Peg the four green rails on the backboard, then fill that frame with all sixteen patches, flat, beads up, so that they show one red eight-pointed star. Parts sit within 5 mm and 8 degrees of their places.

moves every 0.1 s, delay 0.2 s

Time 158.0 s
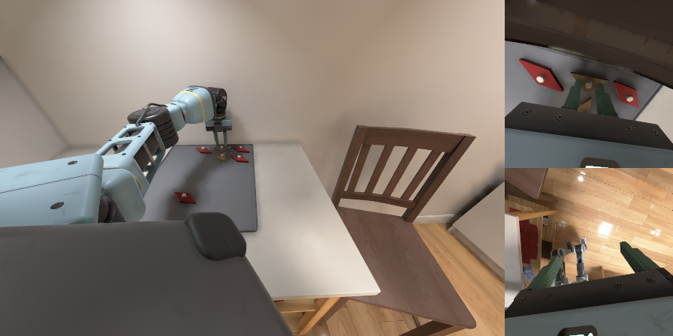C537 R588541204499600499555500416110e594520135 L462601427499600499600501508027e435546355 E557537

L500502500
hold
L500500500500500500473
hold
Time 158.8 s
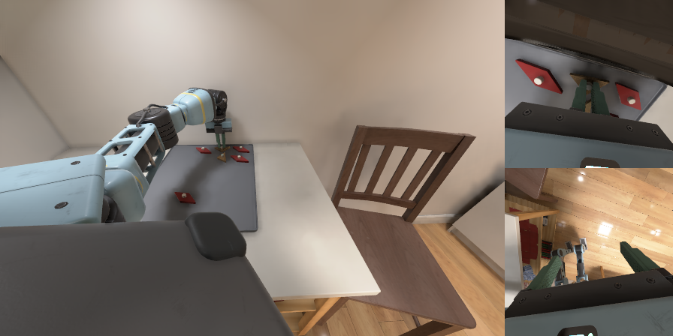C537 R588541204499600499555500416110e594520135 L462602427499600499600501508010e435547355 E557537

L500495500
L499489499500499500500
L494478496500495500500
L487471493500491500500
L478471488500485500500
L472477484500480500500
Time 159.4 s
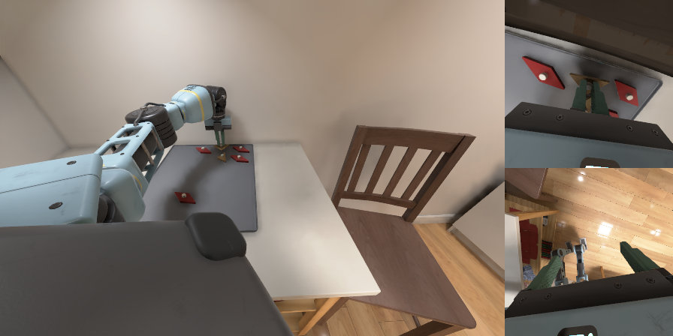C537 R588541204499600499555500416110e594520135 L460595425499600500599501513010e431544354 E557537

L468487482500478500500
L467496482499477500500
L467500482499477500500
L468501482499477500500
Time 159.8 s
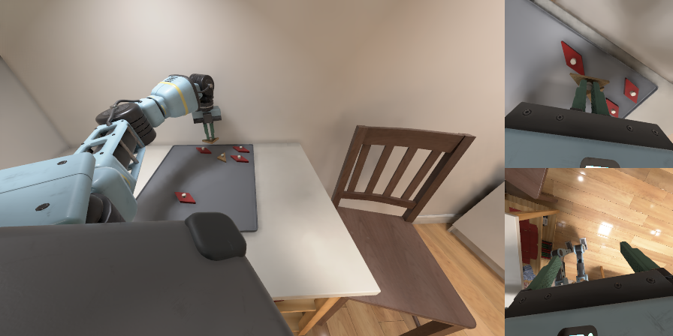C537 R588541204499600500555500416110e594520135 L446587418499600500589501545010e416543348 E557537

L467500481500476500500
L467500481500477500500
L467500482500477500500e473501481
L468500482499477500500e476502480
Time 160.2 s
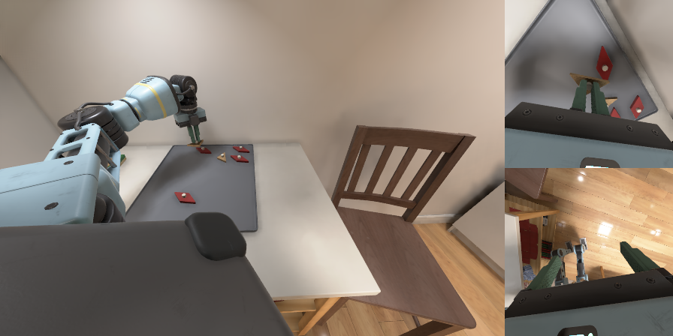C537 R588541204499600500555500416110e594520135 L432587410499600500568500573010e402542340 E557537

L468500482499476500500e477502479
L467500482500477500500e477501478
L467500482500477500500e478503476
L467500482500477500500
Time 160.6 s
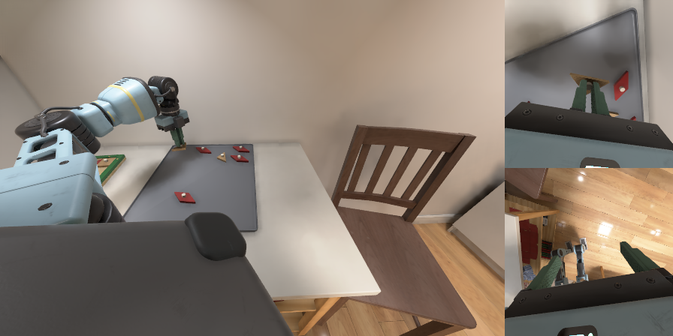C537 R588541204499600500555500416110e594520135 L420587403499600500543501590010e392543330 E557537

L467501482499477500500
L467500482500476500500
L467500481500476500500e484503478
L468500481500477500500
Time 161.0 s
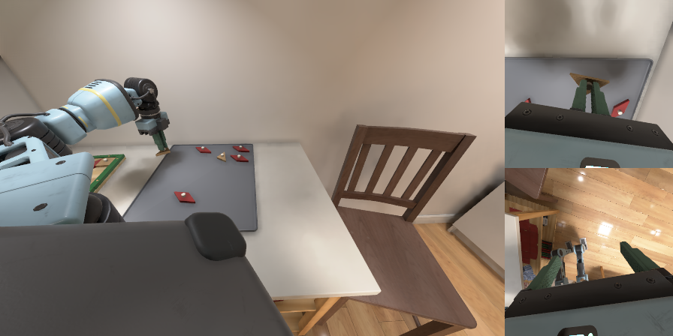C537 R588541204499600500555500416110e594520135 L404587394500600500504500600010e383543320 E557537

L467500482499477500500
L467500482499477501500
L467500482500477501500e489493478
L468500482500477500500e490491478
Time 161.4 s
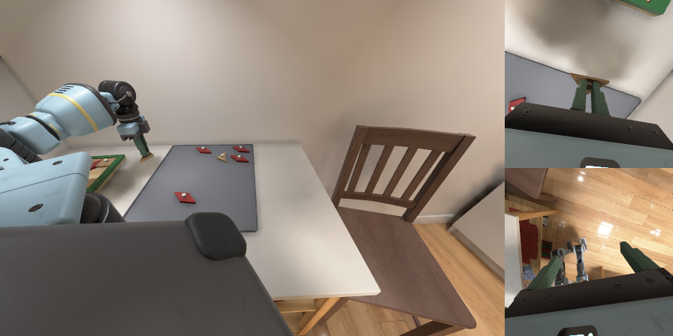C537 R588541204499600499555500416110e594520135 L392587387500600499474501597010e378543311 E557537

L468500482500477500500e491493479
L467500482500477500500e492498480
L467500482500477500500e493501481
L467500482500477500500
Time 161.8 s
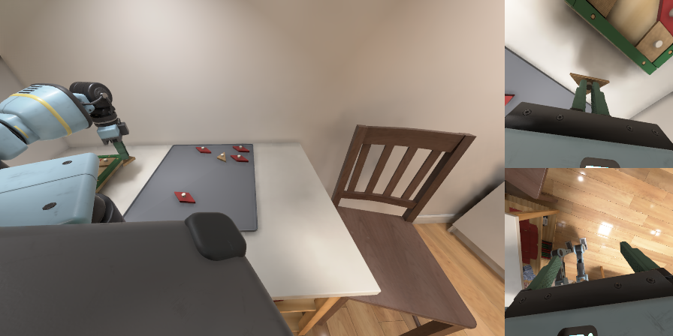C537 R588541204500600500555500416110e594520135 L378587378499600499443500582010e374541301 E557537

L467500482500477501500
L467500482500477501500
L468500482500477500500e496502484
L468500482500477500500e497503485
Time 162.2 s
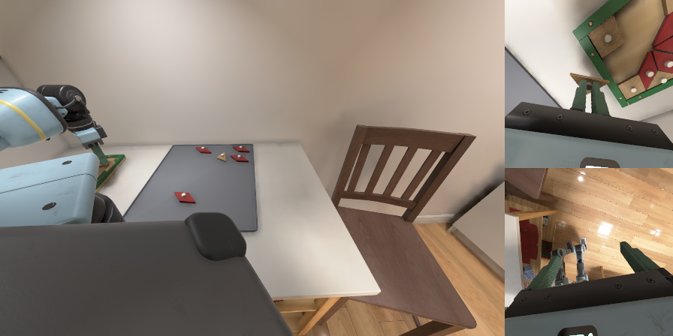C537 R588541204499600500555500416110e594520135 L364587370499600499418500557010e371540294 E557537

L467500482500477500500e497501488
L467501482500477500500e498500488
L469503483500478500500e498500491
L471505484500479501500e499502491
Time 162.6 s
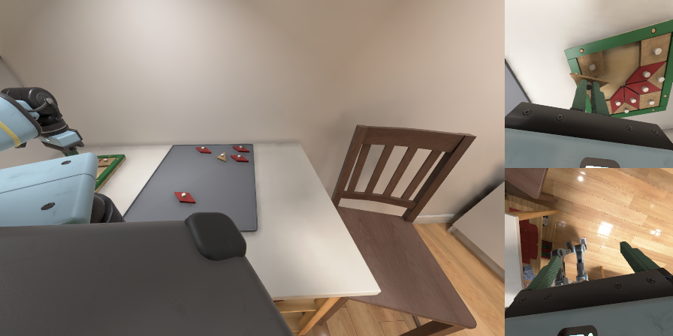C537 R588541204499600500555500416110e594521135 L350587362500600500403500526010e370541288 E557537

L475509486500482501500
L479513488500485500500
L485513492500490500500
L491510495500493500500
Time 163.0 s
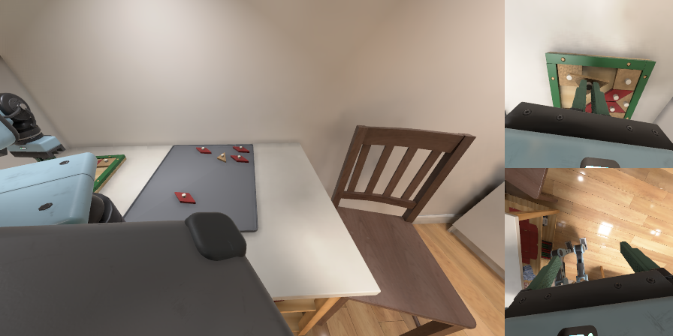C537 R588541204499600500555500416110e594520135 L338590356499600500400499497010e370542286 E557537

L496506498
L498503499
hold
hold
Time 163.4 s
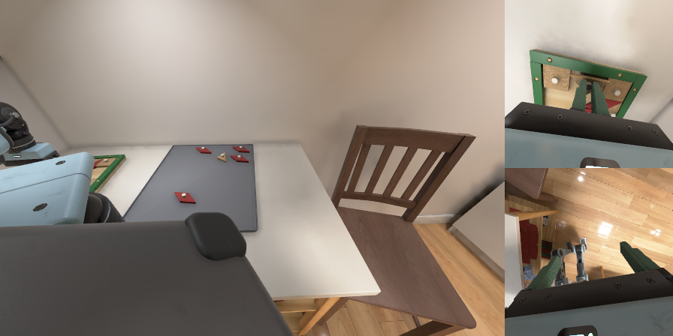C537 R588541204499600500555500416110e594520135 L334594354500600500401500488010e370544286 E557537

hold
L500501500
L500503500
L500505501
L500506501
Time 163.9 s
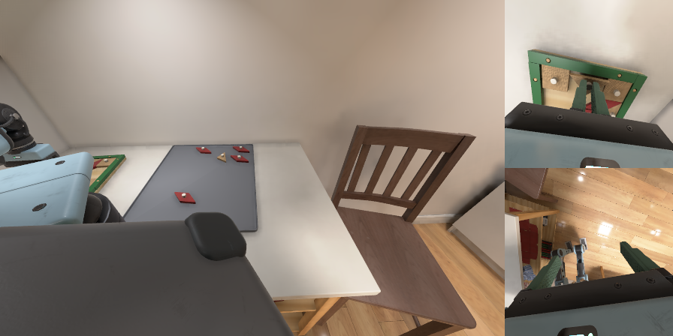C537 R588541204499600499555500416110e594520135 L334595354500600500401500488010e370544286 E557537

L500506500
L500506500
L500505500
L500505500
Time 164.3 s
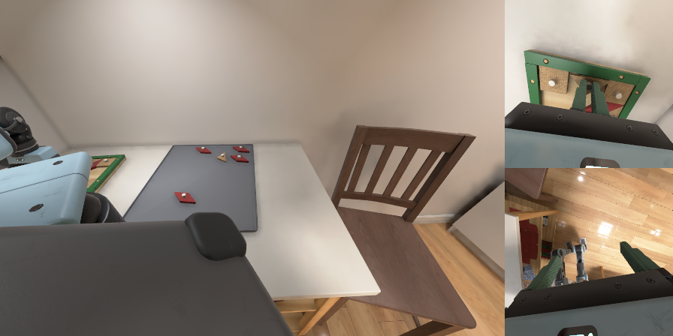C537 R588541204499600499555500416110e594520135 L334598354500600500401500488010e370545286 E557537

L500505498
L501505498
hold
L500502500
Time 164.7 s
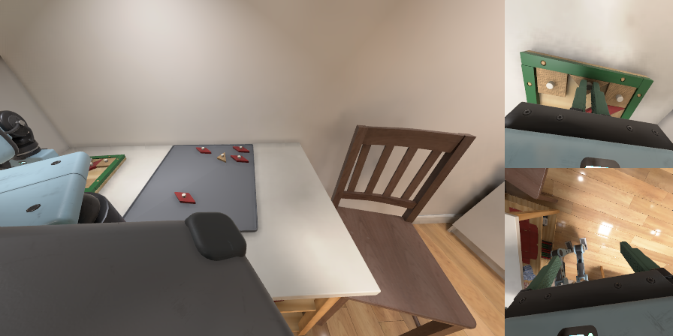C537 R588541204499600499555500416110e594520135 L334599353500600500401500488010e370546285 E557537

hold
hold
L500500500
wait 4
L500500500500500500517
hold
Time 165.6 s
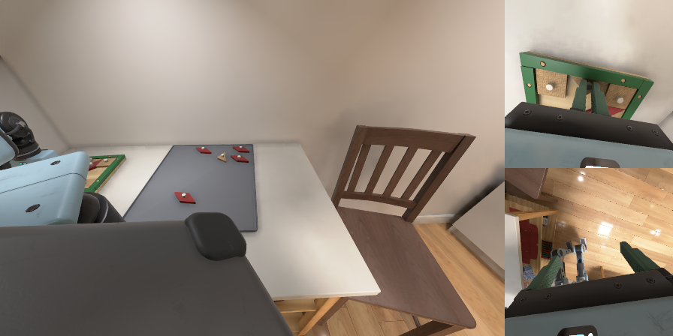C537 R588541204499600499555500416110e594520135 L334600353500600500401500488010e370546285 E557537

hold
hold
L500498500
L500495500
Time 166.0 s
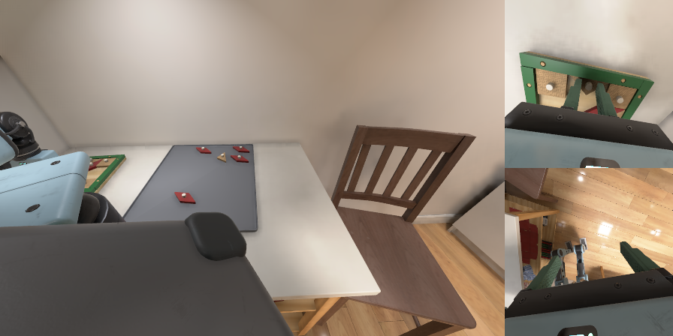C537 R588541204499600499555500416110e594520135 L334599353500600500401500488027e370546285 E557537

L504488502
L512478505
L524475509
L537482514e500493502
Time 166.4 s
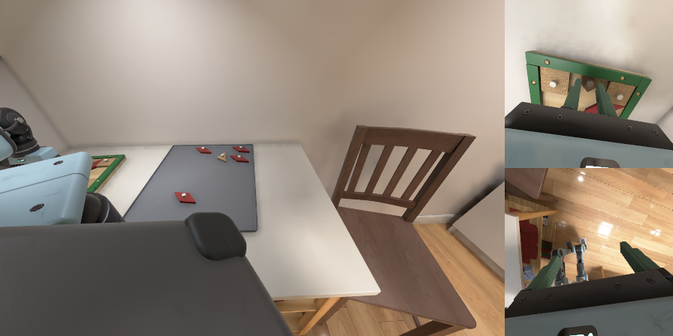C537 R588541204499600499555500416110e594520135 L338593355499600500401499488027e370543285 E557537

L547491519e501499504
L550497521e502501507
L550499520e502500512
L551500520e503500515
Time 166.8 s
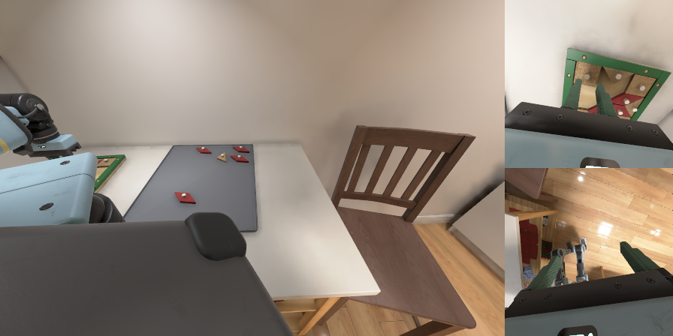C537 R588541204499600499555500416110e594520135 L357589363499600500401499488027e370541286 E557537

L551500521500500500500e504500519
L551500520e505501521
L551500520e507499525
L550500520e509499528
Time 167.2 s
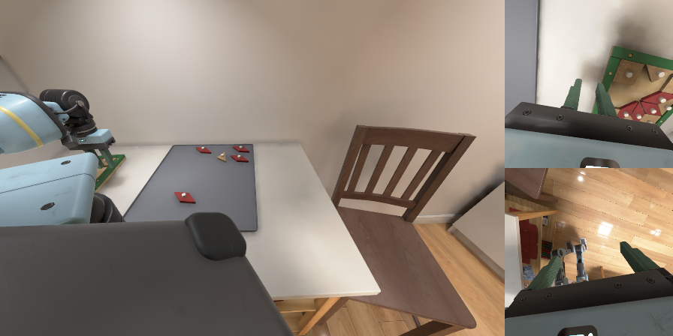C537 R588541204500600499555500416110e594520135 L377589371499600500401499488027e372541294 E557537

L551500520e510502528
L551500520e512500530
L550500521e515501533
L551500521e517501533
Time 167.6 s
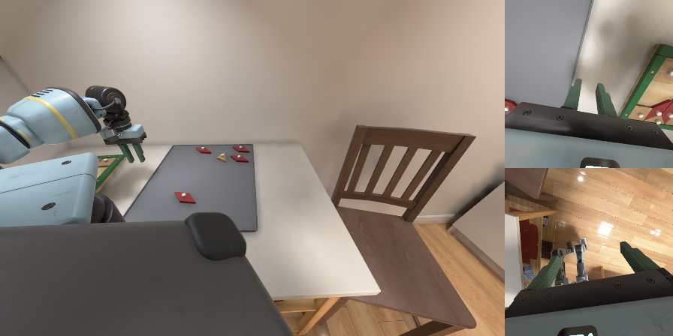C537 R588541204499600499555500416110e594520135 L401589381499600500401499488027e376541307 E557537

L551500520e520499534
L550500520e523500535
L551500520e525502534
L551500521e528502534
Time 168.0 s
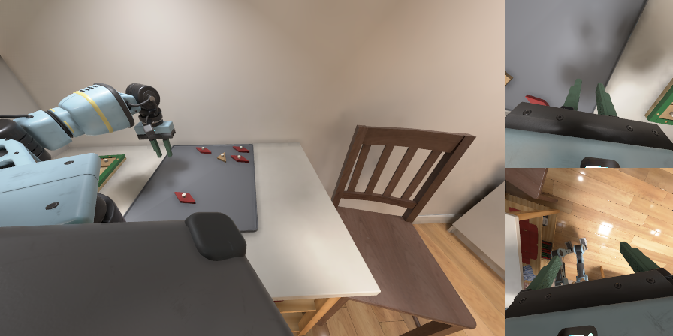C537 R588541204499600499555500416110e594521135 L423589390499600500401499488027e384541321 E557537

L551500521e530502532
L550500520e533504532
L549503520
L546507519
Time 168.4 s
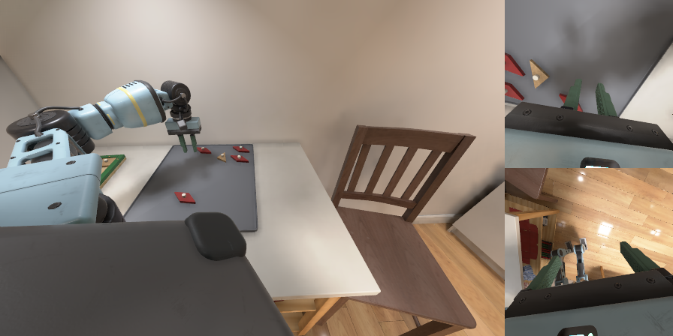C537 R588541204500600499555500416110e594521135 L445589399499600500401499488027e398543336 E557537

L541512516500499500500
L535516514
L525516510
L516512507
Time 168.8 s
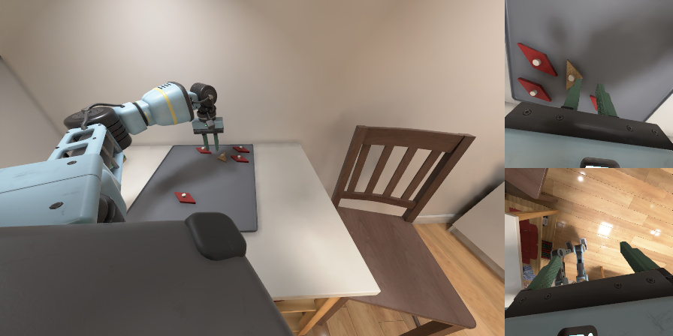C537 R588541204499600499555500416110e594521135 L462595406499600500401499487027e412544346 E557537

L509507504
L504504502
hold
L500500500
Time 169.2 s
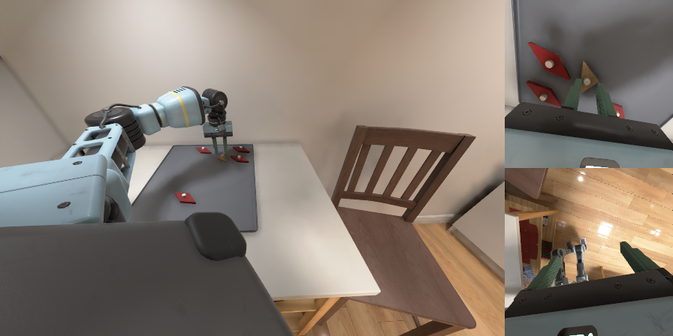C537 R588541204499600499555500416110e594521135 L465598407499600500401499487027e416545348 E557537

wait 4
L500500500
hold
hold
L501503500
L501506500
L501508500
L500508500
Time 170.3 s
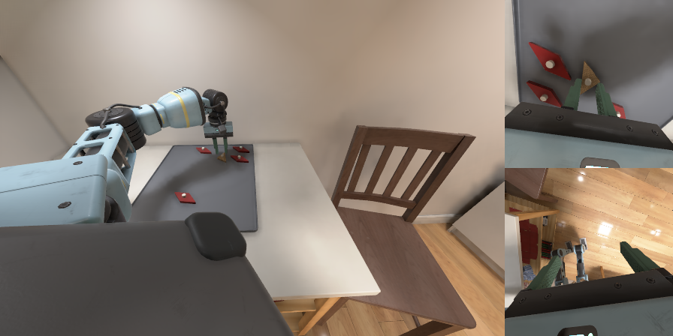C537 R588541204499600500555500416110e594521135 L465599407499600500401499487027e416545348 E557537

L500506500
L500504500
hold
hold
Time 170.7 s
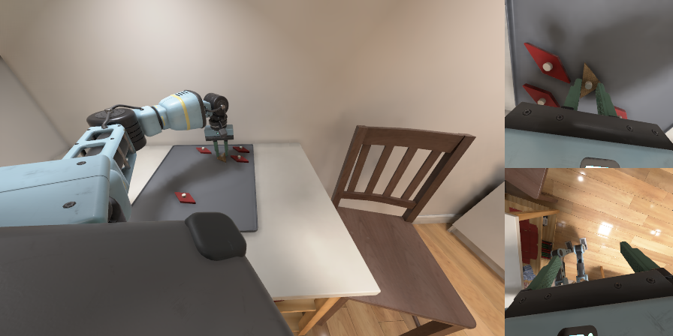C537 R588541204499600499555500416110e594521135 L466602407499600500401499487027e416545348 E557537

L500500500501500500473
hold
hold
hold
